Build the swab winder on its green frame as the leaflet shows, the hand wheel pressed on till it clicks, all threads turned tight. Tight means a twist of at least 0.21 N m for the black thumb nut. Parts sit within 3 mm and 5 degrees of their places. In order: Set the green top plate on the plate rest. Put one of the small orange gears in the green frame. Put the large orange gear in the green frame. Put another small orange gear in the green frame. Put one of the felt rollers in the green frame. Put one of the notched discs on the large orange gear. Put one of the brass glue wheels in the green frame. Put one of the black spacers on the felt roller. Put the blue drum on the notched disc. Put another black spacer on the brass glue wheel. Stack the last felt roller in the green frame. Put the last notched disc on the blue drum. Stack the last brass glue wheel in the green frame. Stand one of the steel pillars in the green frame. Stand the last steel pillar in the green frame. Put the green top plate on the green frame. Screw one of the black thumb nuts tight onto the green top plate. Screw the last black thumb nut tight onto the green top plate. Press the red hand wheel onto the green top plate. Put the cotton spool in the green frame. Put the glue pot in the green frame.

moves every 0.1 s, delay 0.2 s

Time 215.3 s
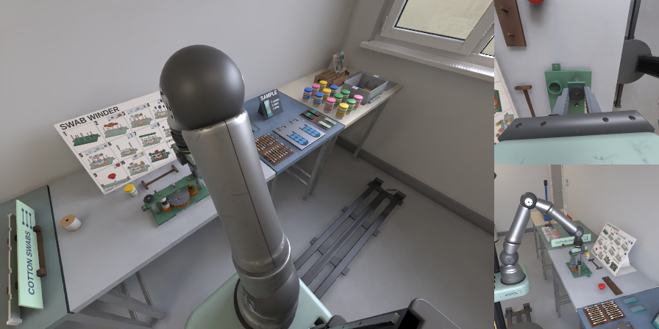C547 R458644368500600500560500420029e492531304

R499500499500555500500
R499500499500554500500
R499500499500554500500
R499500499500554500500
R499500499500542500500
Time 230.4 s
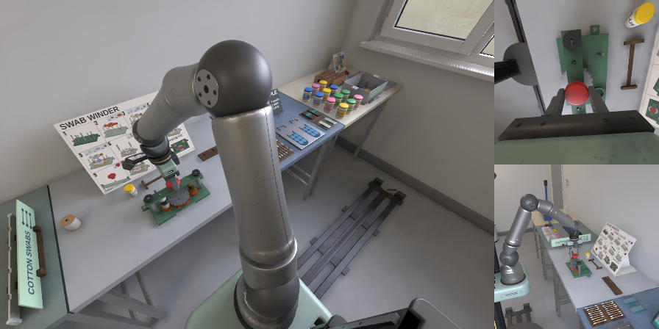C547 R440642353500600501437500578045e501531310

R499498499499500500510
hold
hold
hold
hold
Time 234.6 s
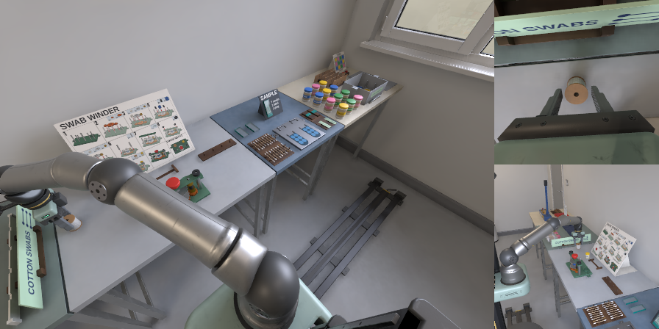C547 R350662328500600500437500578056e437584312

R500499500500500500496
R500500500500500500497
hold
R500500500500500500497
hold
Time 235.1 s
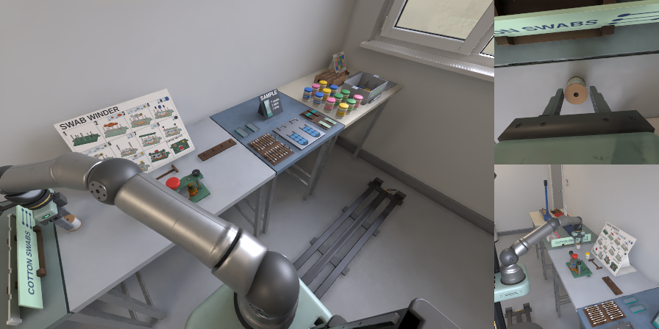C547 R350662328500600500437500578050e437584312

R500500500500500500497
hold
R500500500500500500497
hold
hold
hold
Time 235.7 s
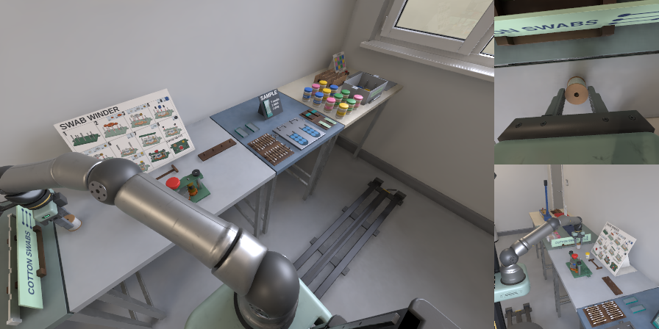C547 R350662328500600500437500578043e437584312

R503492501
R509484503
R521479509
R533481514
R541484517
R544489518
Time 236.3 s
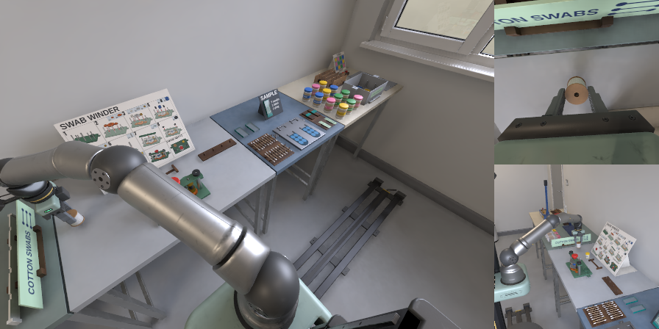C547 R356656331500600500437500578043e441577314

R545491519e536469515
R545492520
R545492520
R545492519
R546492519
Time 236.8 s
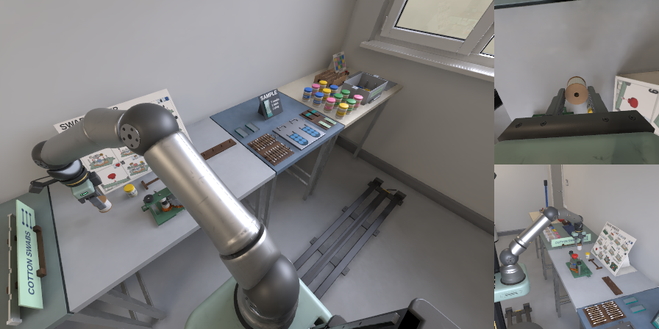C547 R380650341500600500437500578043e460558321

R546493519
R545492519
R544492519
R539495517
R532498514
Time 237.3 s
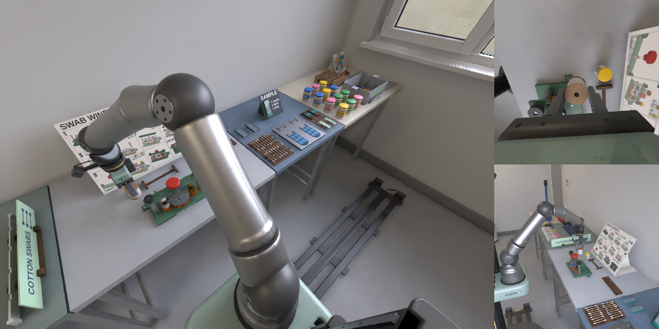C547 R406646351500600500437500578043e479546323

R520501508
R508503503
R501504501
hold
R500500500
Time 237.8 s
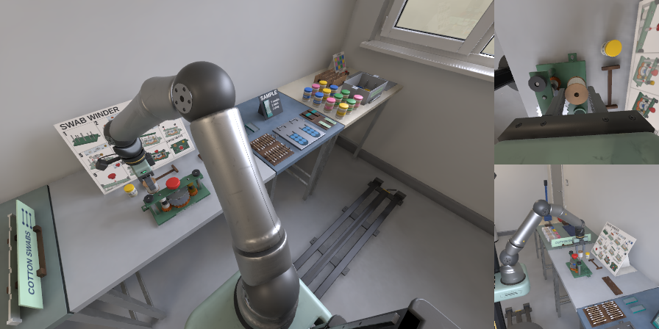C547 R417646356500600500437500578043e488541322

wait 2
R500503500
R500507500
R500509500
R500510500
R500511500
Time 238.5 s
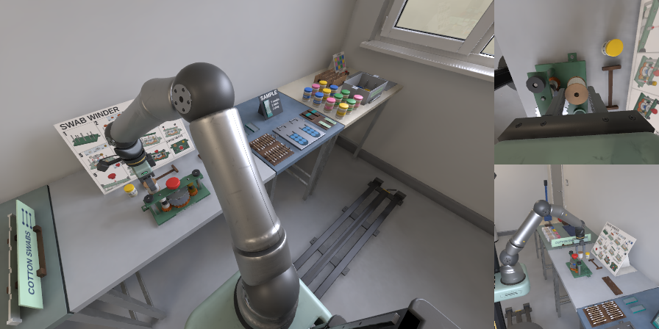C547 R417647356500600500437500578043e487542323

R500512500
R500514500
R500516500
R500515500
R500513500
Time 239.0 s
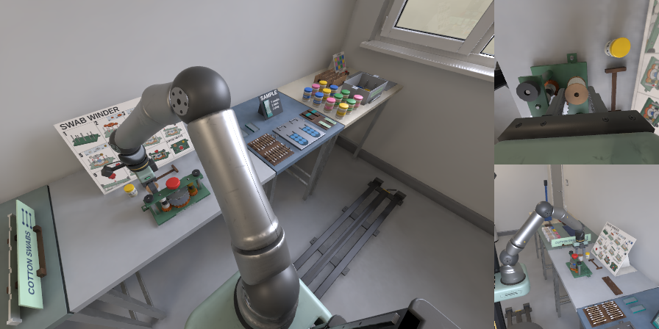C547 R417654356500600500437500578043e485544325

R500509500
hold
hold
R500500500500500500510
hold
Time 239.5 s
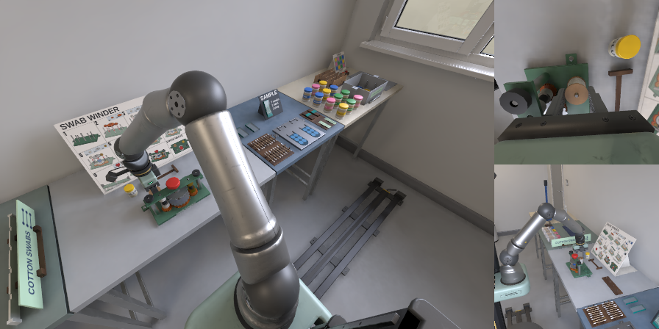C547 R417659356500600500437500578043e484546327

hold
R500500500
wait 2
R500490500
R499479500
R492471501
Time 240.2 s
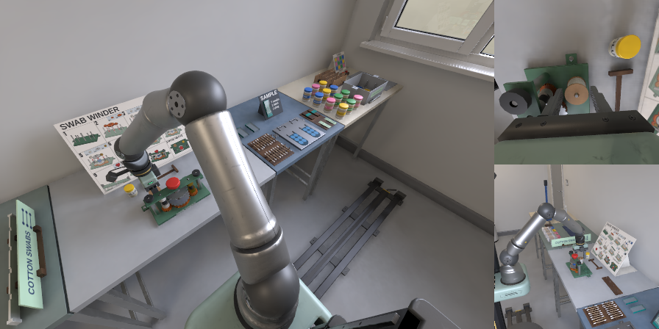C547 R418659356500600500437500578053e484546327

R483470503
R470482506
R459498508
R454510510
R456514509
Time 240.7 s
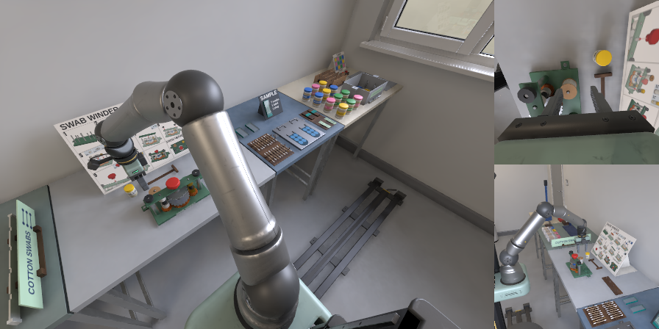C547 R408647358500600500437500578053e482545325

R466513507
R478509505
R490503503
R497501501
hold
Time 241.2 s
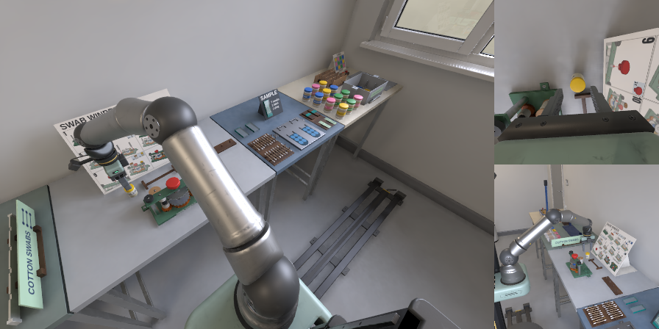C547 R390653362500600500437500578053e467560330

hold
hold
R500507500500501500497
R500515500
R499519499500500500500
R499518499
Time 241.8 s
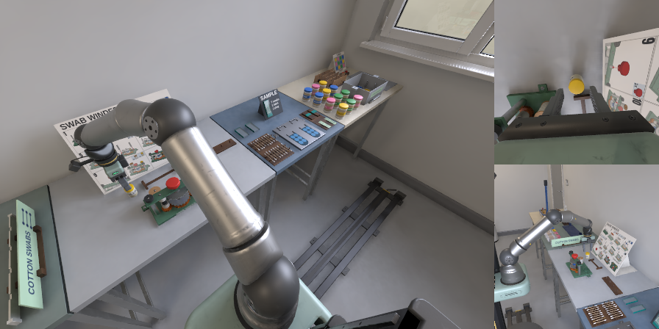C547 R389655362500600500438500578050e466561330

R500513500
R500507500e501504504
R501502500
hold
hold
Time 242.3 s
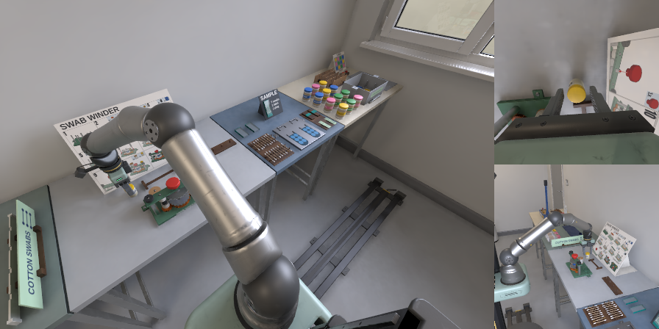C547 R389661362500600500438500578050e465564332

R500500500500500500497
hold
hold
R500500500500500500497
hold
R500500500500500500497
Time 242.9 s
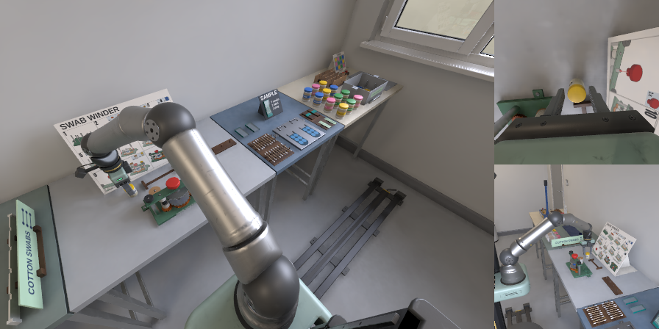C547 R389661362500600500438500578047e465564332

hold
R500500500500500500497
hold
R500500500500500500497
hold
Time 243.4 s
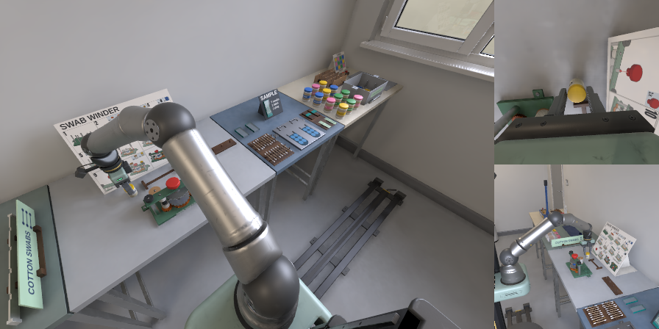C547 R389661362500600500438500578038e465564332

R500500500500500500497
hold
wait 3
R503491501
R509483502
R521480506
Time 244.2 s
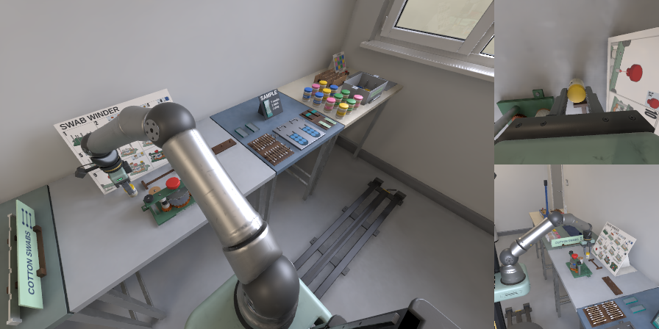C547 R389661362500600500438500578034e465564332

R533482510
R543487511
R548493512
R550498513
R550499513
